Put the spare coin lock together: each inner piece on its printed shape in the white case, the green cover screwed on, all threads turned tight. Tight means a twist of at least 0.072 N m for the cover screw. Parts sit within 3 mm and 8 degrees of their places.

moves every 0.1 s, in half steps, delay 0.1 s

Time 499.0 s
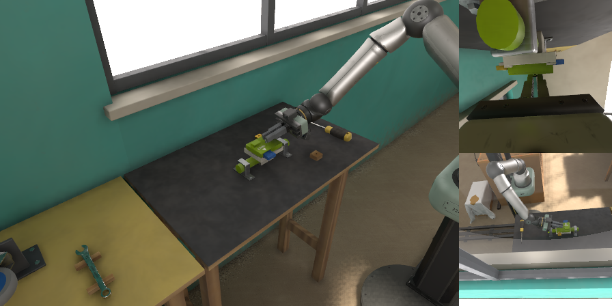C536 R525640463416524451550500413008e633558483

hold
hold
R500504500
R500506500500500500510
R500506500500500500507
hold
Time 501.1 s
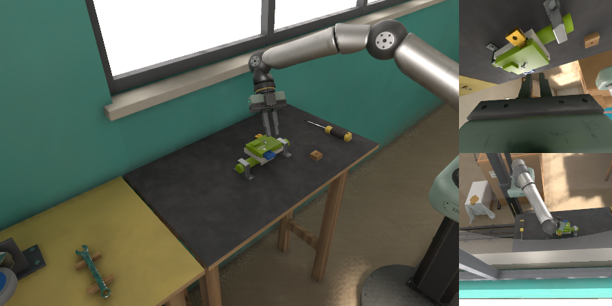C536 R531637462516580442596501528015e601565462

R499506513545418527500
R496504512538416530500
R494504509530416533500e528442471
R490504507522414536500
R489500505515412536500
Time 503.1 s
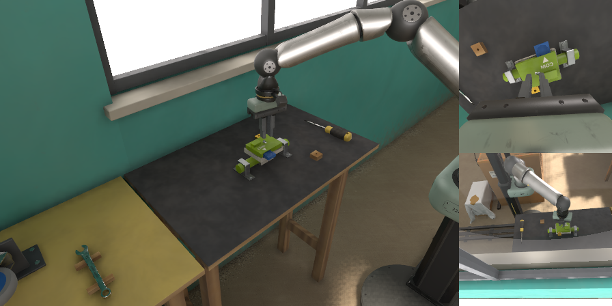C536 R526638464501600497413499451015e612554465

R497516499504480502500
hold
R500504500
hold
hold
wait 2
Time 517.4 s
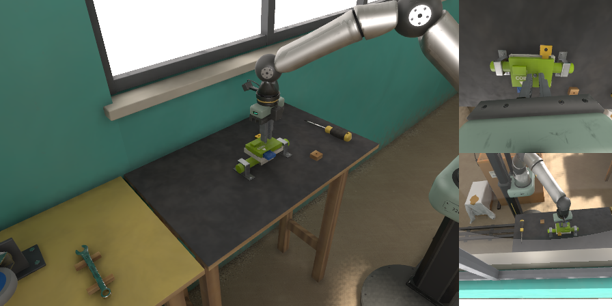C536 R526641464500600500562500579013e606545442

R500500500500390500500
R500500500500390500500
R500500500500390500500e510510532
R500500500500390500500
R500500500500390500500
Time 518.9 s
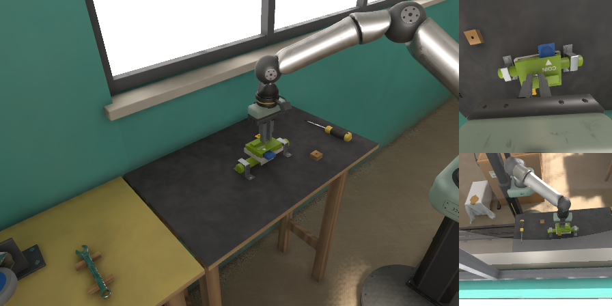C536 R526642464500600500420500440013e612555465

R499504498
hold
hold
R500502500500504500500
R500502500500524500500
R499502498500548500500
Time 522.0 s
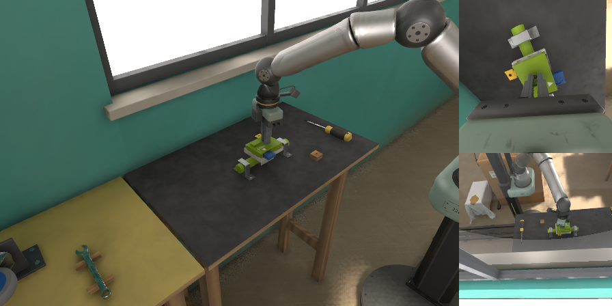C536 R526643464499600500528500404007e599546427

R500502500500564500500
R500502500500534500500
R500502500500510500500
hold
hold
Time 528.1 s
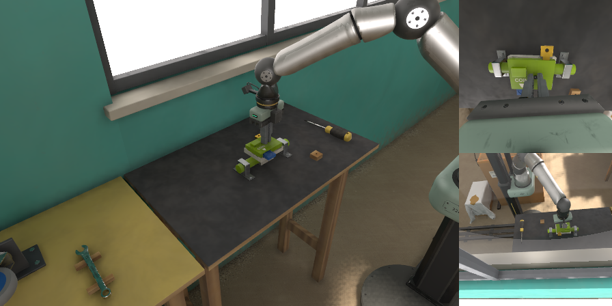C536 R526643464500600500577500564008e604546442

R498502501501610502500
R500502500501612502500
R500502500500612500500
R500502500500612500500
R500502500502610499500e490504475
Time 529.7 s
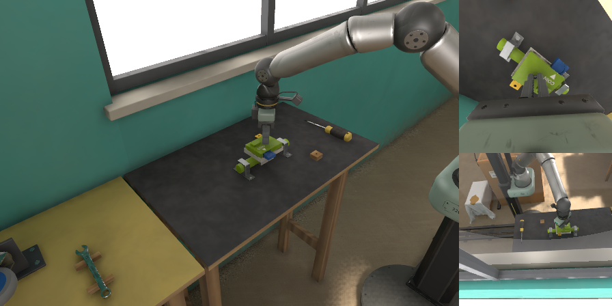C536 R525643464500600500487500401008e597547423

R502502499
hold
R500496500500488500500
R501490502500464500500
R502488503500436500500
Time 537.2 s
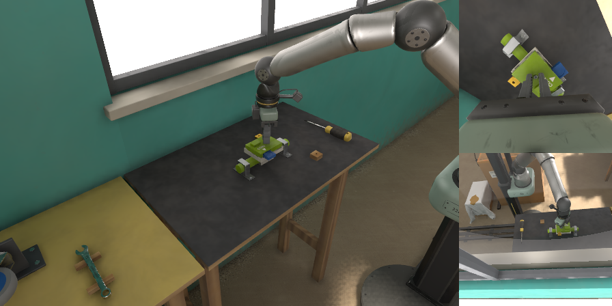C536 R526642464500600500511500401013e598547423

R501492502500392500500
R500498500500390500500
R500500500500388500500
R500500500499388498500
R500500500499390498500
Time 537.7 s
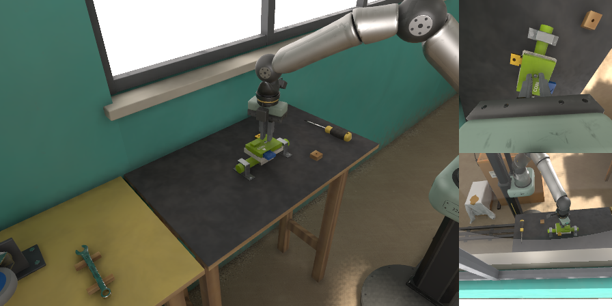C536 R526641464500600501591500459013e602544431

R500502500500390500500e512500535
R500500500498390501500
R500498500498388501500
R500500500500388500500
R500502500500390500500
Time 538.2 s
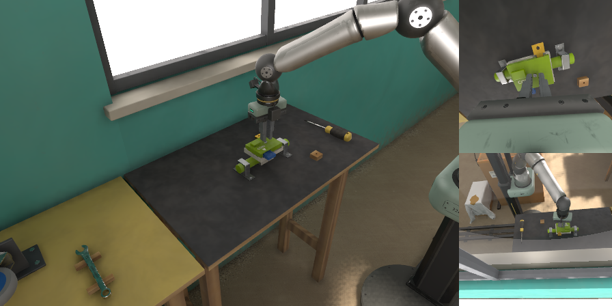C536 R526641464499600500581500558013e605544439

R500500500500390500500
R500500500500390500500
R500500500500390500500e510508532
R500500500500390500500
R500500500500388500500
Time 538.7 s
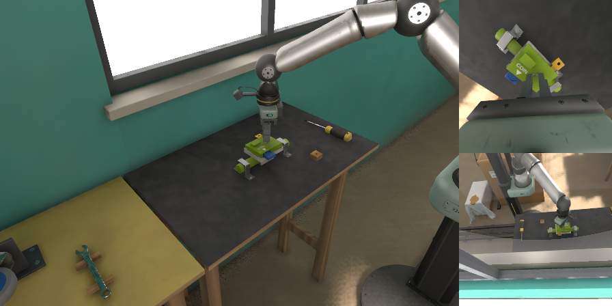C536 R526641464500600500490500600013e607546447

R500500500500388500500
R500500500500390500500e510512532
R500500500500390500500
R500500500500390500500
R500500500500390500500
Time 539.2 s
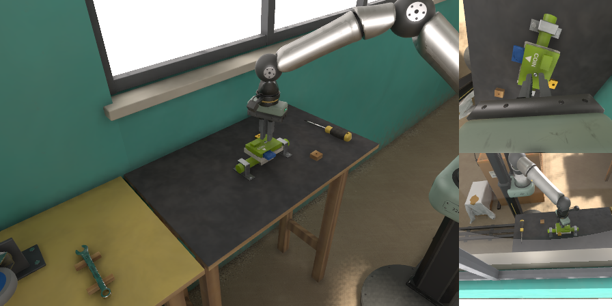C536 R526641464500600500409500540013e610549455

R500500500500388500500
R500504500500392500500e507520532
R500508500500412500500
R500514500500438500500
R499514498500466500500
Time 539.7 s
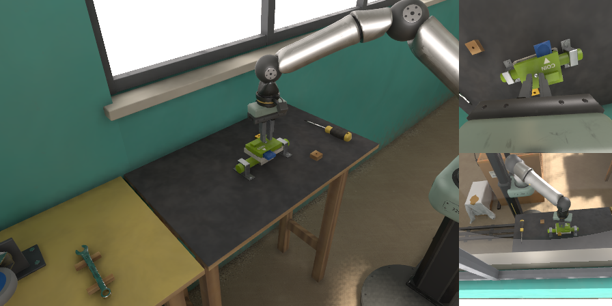C536 R526642464500600500413500451013e611553462

R498510497500490500487
hold
hold
hold
R499502498500504500500
R499502498500524500500
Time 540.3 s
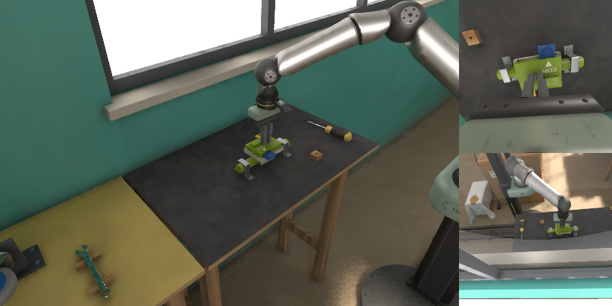C536 R526643464500600500418500443007e611555463

R499502498498548501500
R499502498498576501500
R499502498500600500500
R499502498500610500500e493486476
R499502498500612500500
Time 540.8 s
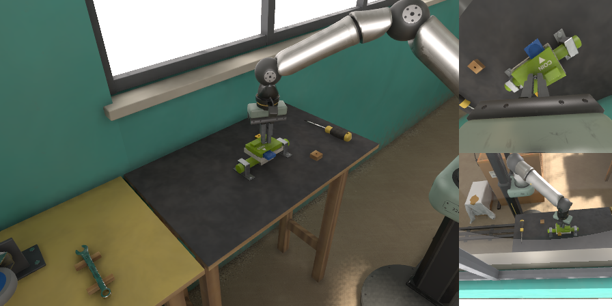C536 R526643464500600500400500495007e610552459

R499502498500610500500
R499502498500610500500
R499502498500612500500
R499502498500612500500e492492474
R499502498500612500500
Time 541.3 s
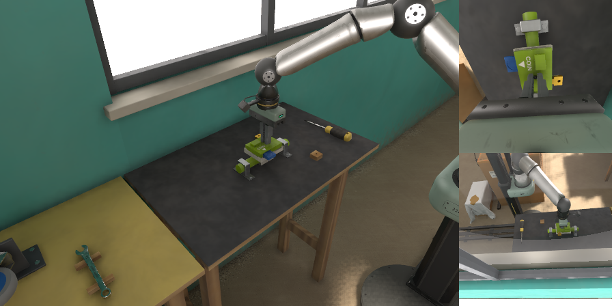C536 R526643464500600500446500584007e607548451

R499502498500610500500
R499502498500610500500
R499502498500612500500
R499502498500612500500
R499502498500610500500e491498477
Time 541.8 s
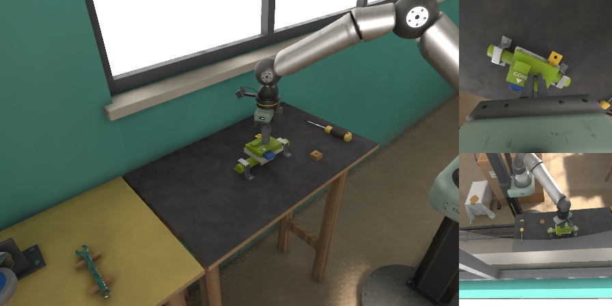C536 R526643464500600500547500589007e605546443

R499502498500610500500
R499502498500612500500
R499502498500612500500
R499502498500610500500
R499502498500610500500
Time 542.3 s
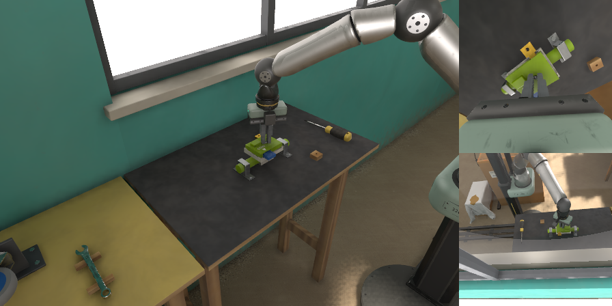C536 R526643464500600500600500503007e602546435

R499502498500610500500e490502475
R499502498500610500500
R499502498500612500500
R500502500500612500500
R502502499500608500500
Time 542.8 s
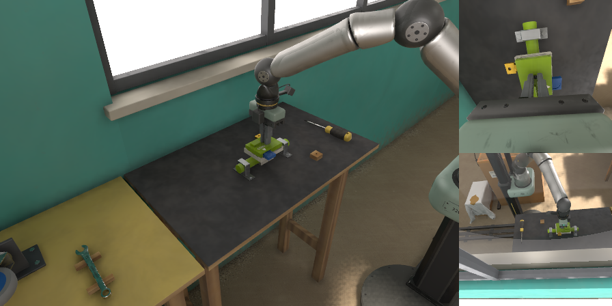C536 R525643464500600500552500415008e599546427

R503502501502588499500
R502502499499564498500
R502502499499534498500
hold
hold
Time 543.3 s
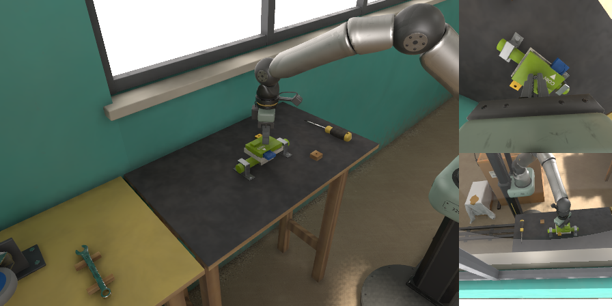C536 R526643464500600500485500401007e597548422

R499502498500500500510
R499502498500500500507
hold
hold
R501500502
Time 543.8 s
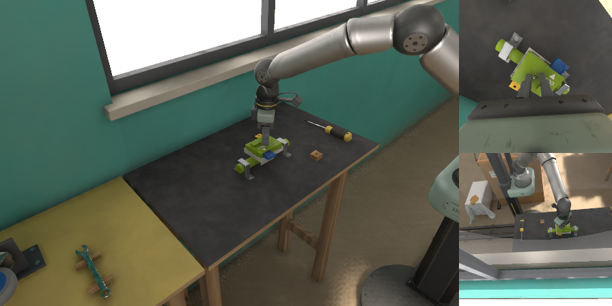C536 R525644463500600500484500401017e597548421

hold
R500496500
R501480502e509490506
R509464503499492498540
R547472519500460490540
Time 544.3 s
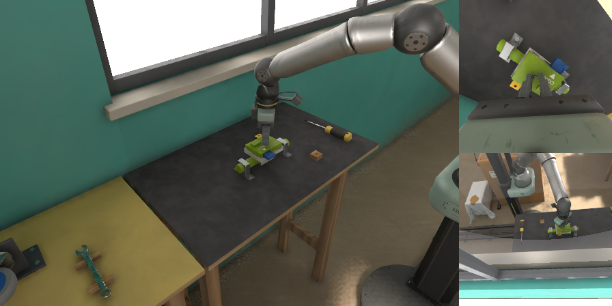C536 R525642464500600500484500401014e597547422

R585488536502426482531
R604496550504408478500
R608498552507404475500
R606500551513404477500
R604498552515404480500e560450500
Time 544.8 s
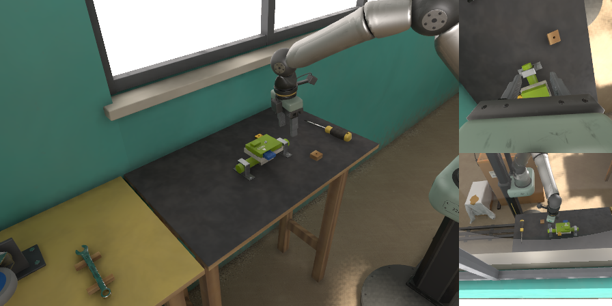C536 R547638473514599508548501412060e607538425

R602498554519404485500
R601498555521402488500
R598498554524404493500
R593500555527404496500
R584510549524408500500
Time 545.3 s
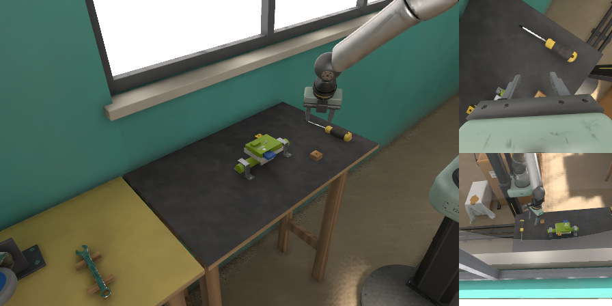C536 R575638488505592538599501485060e626524424

R572522538521414502500
R557534526516424506500
R541540518513436508500
R525536512509458506500
R512526506505480504500
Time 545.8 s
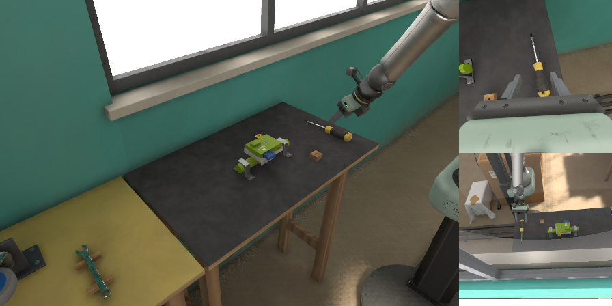C536 R594645498468583545581500558060e630522422

R505516504
hold
R498500501
hold
hold
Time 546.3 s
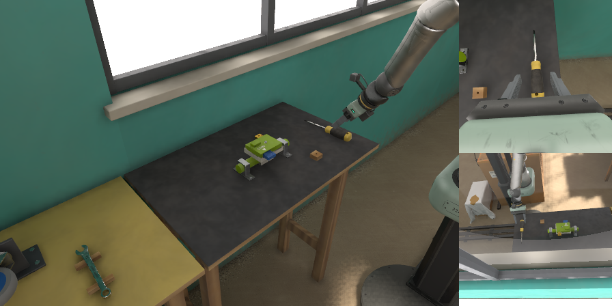C536 R595648499462582543576500565060e624525423

hold
hold
R500514500
R501530502
R501546502
R503552501
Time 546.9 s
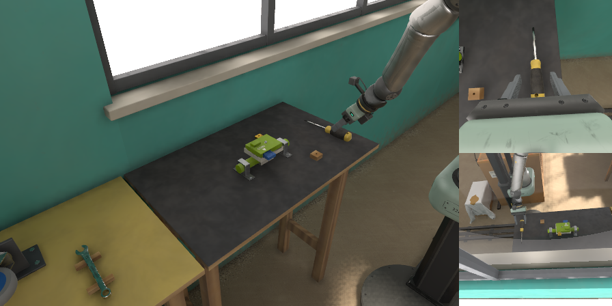C536 R595653499462582543576500565060e620528423

R500542500
R500526500
R500512500
hold
R500500500
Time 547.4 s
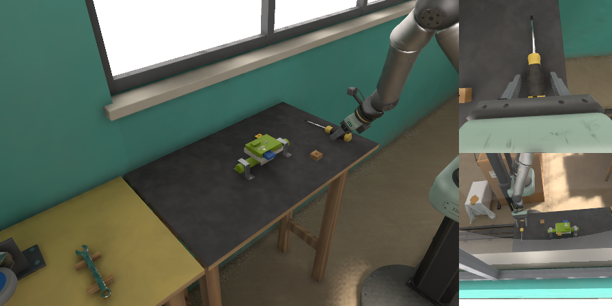C536 R595661499462582543576500565060e609536425

R500500500500500500460
R500500500500500500460
R500500500500500500460
R500498500500500500490
R500498500500500500490
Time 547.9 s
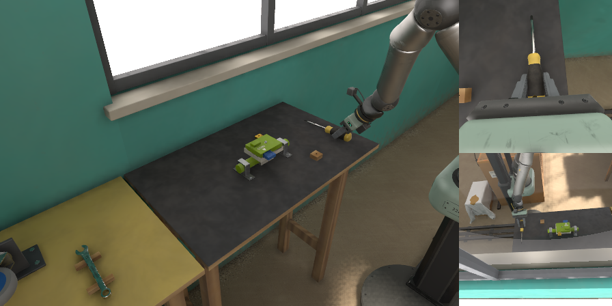C536 R595661499463582543576500565033e608537426

R500500500500500500490
hold
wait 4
R499482498
R499466498499502498500
R498470497498504497500
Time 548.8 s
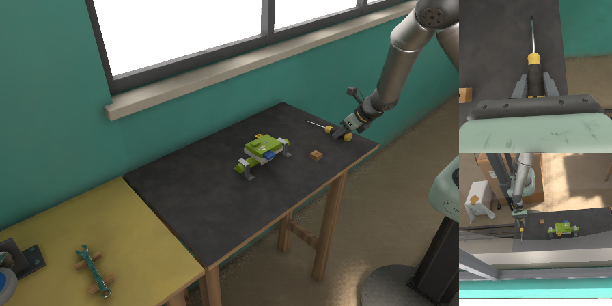C536 R595660499463582543576500565033e610535425

R493480497496504498500
R493486497496504498500e521484495
R498486497495504496500e522486497
R495488496495504496500e528484502
R496486498496506498500
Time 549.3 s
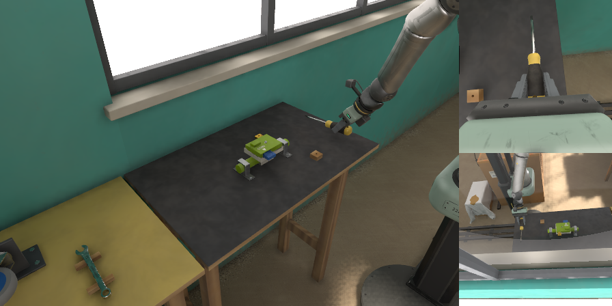C536 R594654498467585541578500562033e619528424

R496486498496504498500
R497488495495504496500
R495488496495504496500
R494484499498504497500
R495488503498506497500e552484540
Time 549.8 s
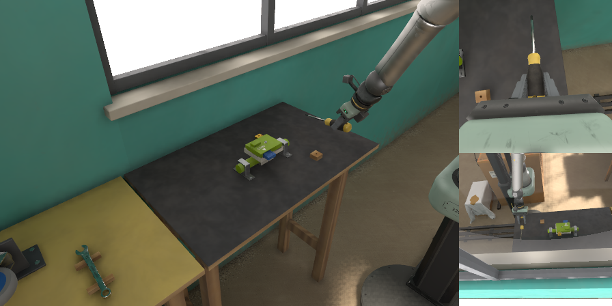C536 R593650497471588539581500559033e629524428

R496490501496506498500e561486553
R494482499496504498500e566488547
R491472494493504497500e565490535
R489466491489508495500e556494525
R486466490488510494500e540496516
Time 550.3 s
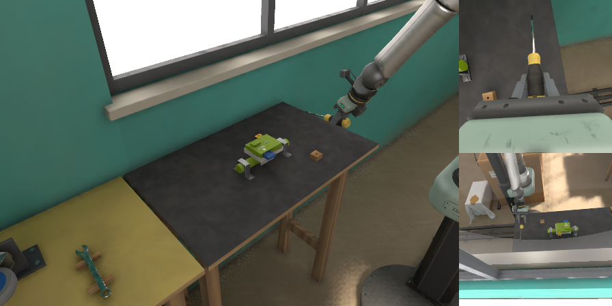C536 R591646497476590537584500554033e645520438

R486466490488510494500
R487466492488512494500
R485456489485516493500
R474434484476522490500
R466414479469528487500
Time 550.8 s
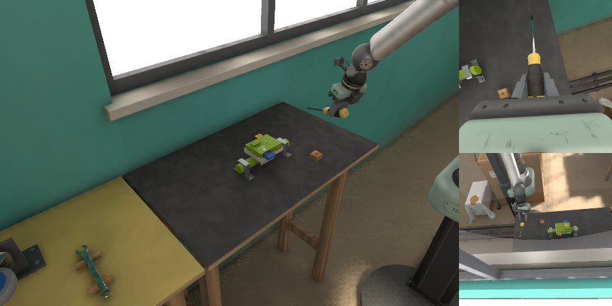C536 R588635494486595528590500544033e652519440

R463406474465530488500
R459406472463530489500e488510525
R455412473463532492500e482516537
R447428473462534494500
R432448464459536497500
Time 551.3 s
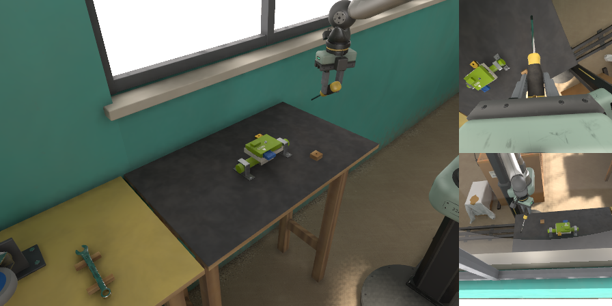C536 R577611487500600497599500517033e650521444

R417470460456538499500
R405488456455538502500
R398494454455538505500e452550554
R395496453455540509500e461550549
R395496456456540513500e468544541
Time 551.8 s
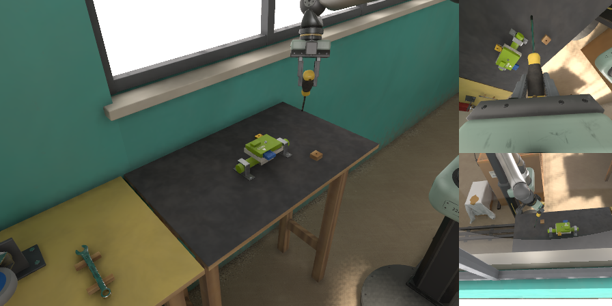C536 R554602476493590458598500482033e637532458

R393494454456540518500e474538533
R400494460461536517500e479532526
R418498469470530516500e486524522
R442504479479522512500
R469512490488514508500
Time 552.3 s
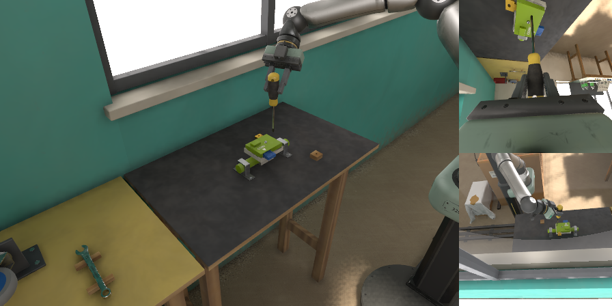C536 R527601465464567435587500451033e630542467

R488516496
hold
hold
R500500500
hold
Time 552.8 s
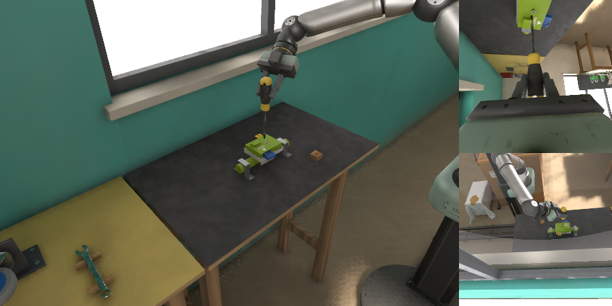C536 R523603463457562434584500446033e629544468

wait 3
R505504497500492500500
R510508493500486500500
R507510495500490500500
R503510498500494500500
R502512499
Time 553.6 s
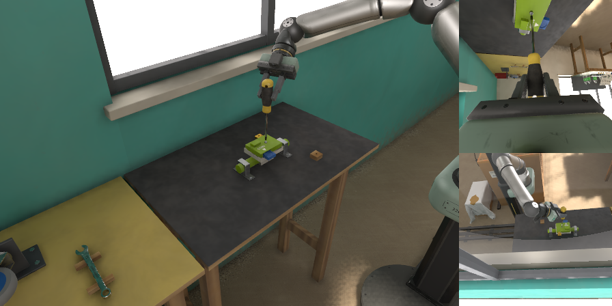C536 R524604462462562431587500452033e628545469

R500510500500502500500
R500506500500508500500
R498506501500514500500
R498506501500524500500
R498506501500534500500
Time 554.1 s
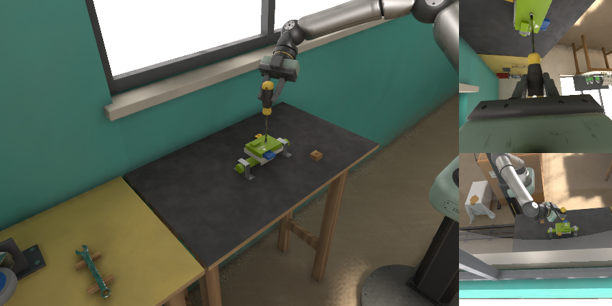C536 R525606462459562433585501448033e629544469

R498506501502540499500
R498504501501542497500
R499504503501542497500
R499504503501540497500
R499504503501538497500e524472471
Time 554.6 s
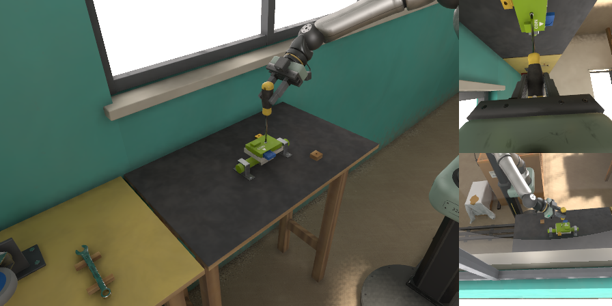C536 R524606462437561452562501421033e638534461

R499504503501534497500
R502504503498524497500
R501502502498514497500
R501496502
R501488502501500497500
